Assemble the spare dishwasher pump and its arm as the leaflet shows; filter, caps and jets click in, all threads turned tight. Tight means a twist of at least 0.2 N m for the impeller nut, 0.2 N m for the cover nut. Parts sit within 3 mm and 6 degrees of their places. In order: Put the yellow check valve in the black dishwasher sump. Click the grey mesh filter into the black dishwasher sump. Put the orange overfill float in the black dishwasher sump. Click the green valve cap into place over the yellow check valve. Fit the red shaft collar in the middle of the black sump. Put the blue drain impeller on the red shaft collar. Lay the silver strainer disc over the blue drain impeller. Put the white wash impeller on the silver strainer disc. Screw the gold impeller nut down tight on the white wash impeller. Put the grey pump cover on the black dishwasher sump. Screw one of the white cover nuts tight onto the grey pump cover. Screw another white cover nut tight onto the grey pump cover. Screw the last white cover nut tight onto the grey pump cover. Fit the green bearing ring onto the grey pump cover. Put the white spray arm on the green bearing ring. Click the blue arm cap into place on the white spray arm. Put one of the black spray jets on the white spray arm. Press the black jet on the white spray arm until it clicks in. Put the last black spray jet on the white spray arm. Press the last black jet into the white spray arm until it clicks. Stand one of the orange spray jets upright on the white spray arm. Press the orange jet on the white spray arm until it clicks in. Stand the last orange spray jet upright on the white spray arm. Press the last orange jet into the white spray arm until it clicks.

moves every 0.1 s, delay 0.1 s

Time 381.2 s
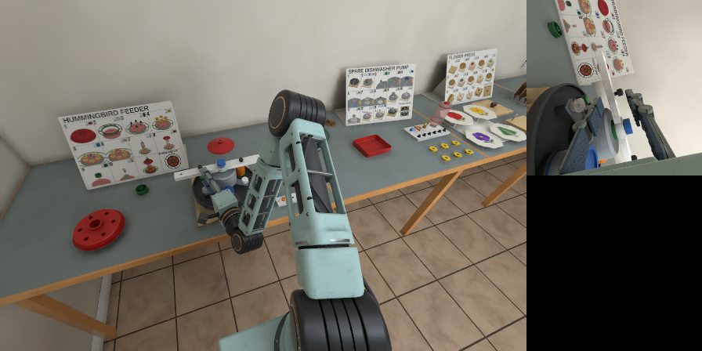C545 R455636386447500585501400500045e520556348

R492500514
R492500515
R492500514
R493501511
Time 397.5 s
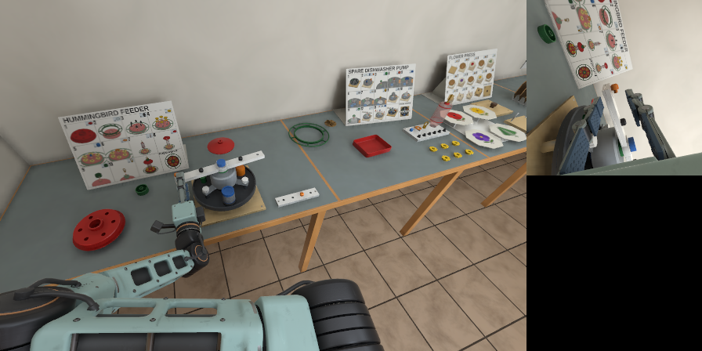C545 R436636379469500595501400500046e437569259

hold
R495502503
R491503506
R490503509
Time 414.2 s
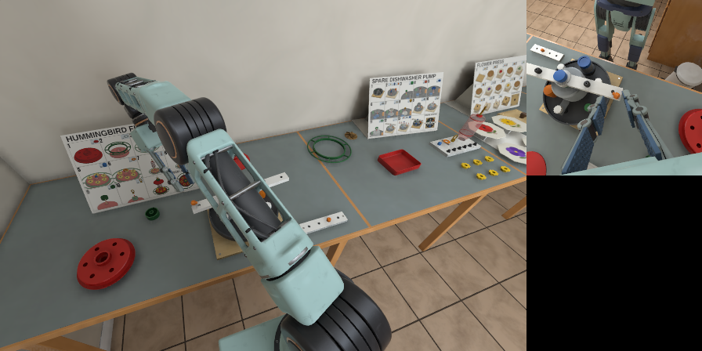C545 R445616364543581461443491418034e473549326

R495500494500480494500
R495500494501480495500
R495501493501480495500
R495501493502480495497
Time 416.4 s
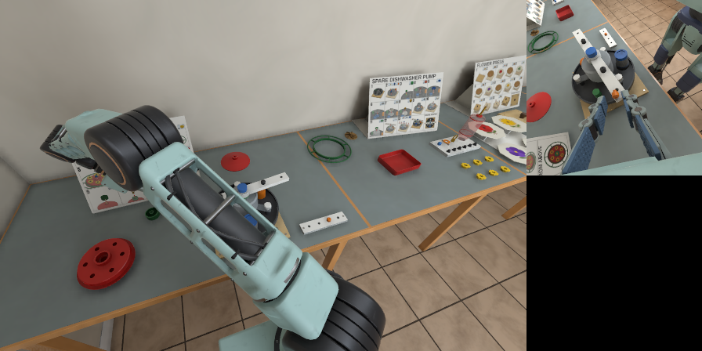C545 R441624357570571506508500400031e461543309

R512513500
R511511501
R509509501
R506506501
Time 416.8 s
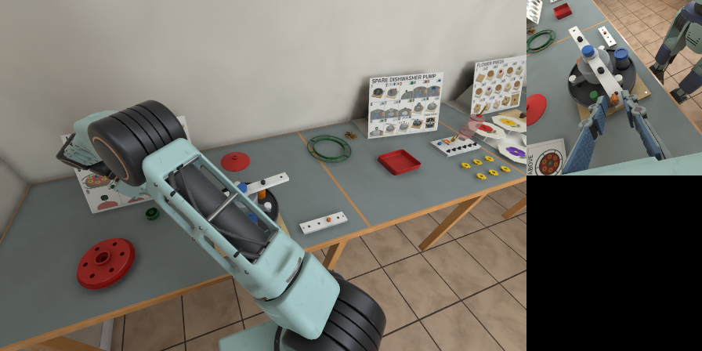C545 R446629357570571506508500400031e462542309

hold
R500500500
R500500500500500500469
hold
hold
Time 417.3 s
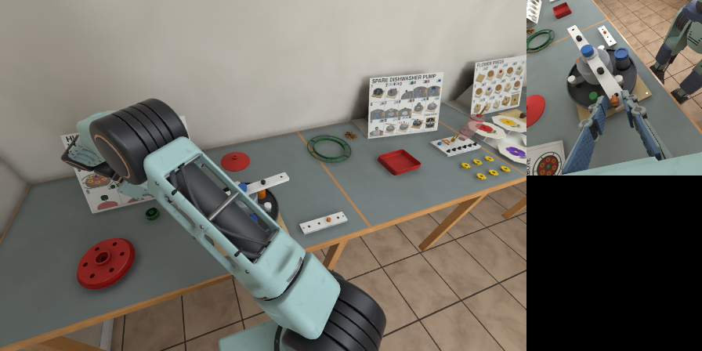C545 R447630357570571506508500400030e463542310

hold
hold
hold
R499498499
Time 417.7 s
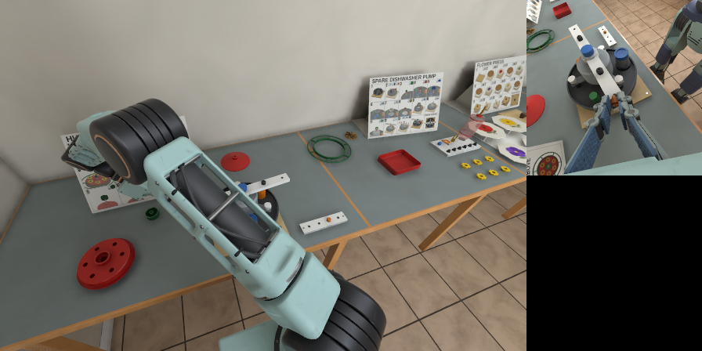C545 R447631357570571506508500400015e463542310

R499492499500500501500
R498486498500500504500
R497489493499500510500
R495496489498500515500
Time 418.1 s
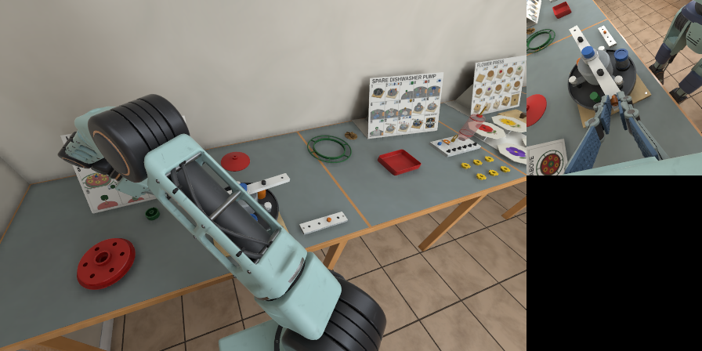C545 R447627357569573506508500400014e464539309

R493502487498500518500
R493505487498500519500
R493507487497500519500
R493508487497501519500
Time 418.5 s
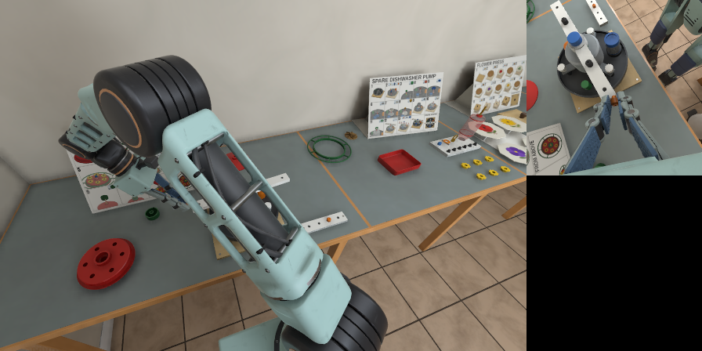C545 R444628352548587505509501400014e475525306

R493509487498501519500
R493510487498500519500
R493510487498500519500
R493511487498500519500
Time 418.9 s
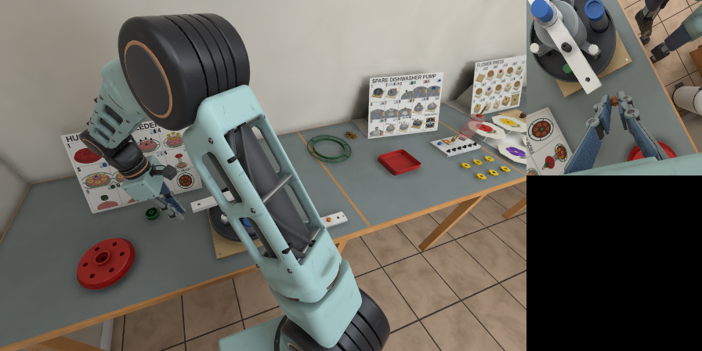C545 R441632346522598502508500400014e486516304

R493511487497500519500
R493511487497500519500
R493512487498500519500
R493514487498500519500
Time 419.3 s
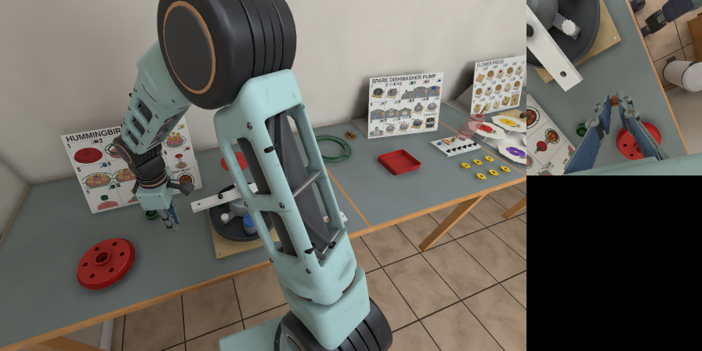C545 R437637340493600500508500400014e497510302

R493514487497500519500
R493515487497500519500
R493517487498500519500
R493520487498500519500
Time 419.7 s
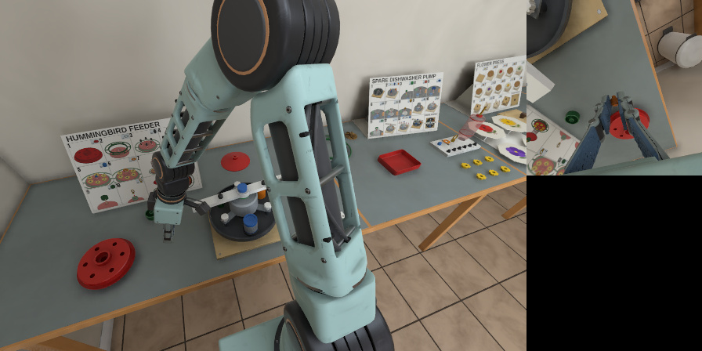C545 R434643335466594497508500400014e507511309

R493522487497500519500
R492524488497500519500
R492530488498500519500
R493534490498500516500
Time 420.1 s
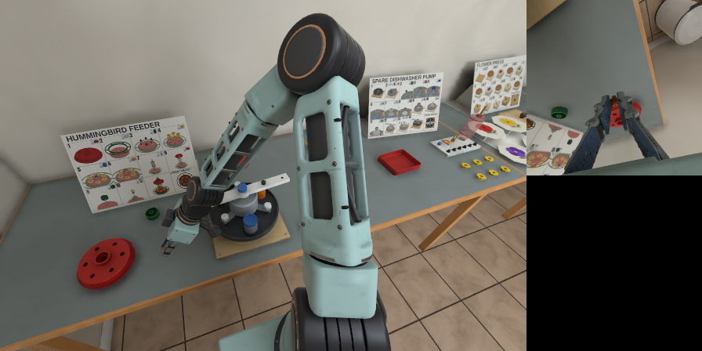C545 R431653329442581495508500400014e525527331

R495530493499500510500
R498523496499499505500
R499512498
R500505499
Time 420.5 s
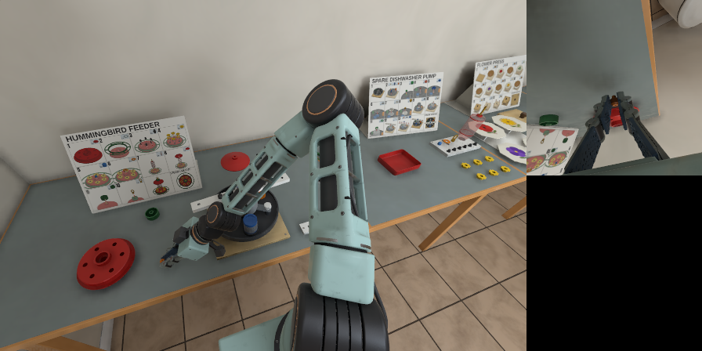C545 R429665326430571494508500400014e538553346

hold
hold
R501503500e501504501
R501506500e501507502
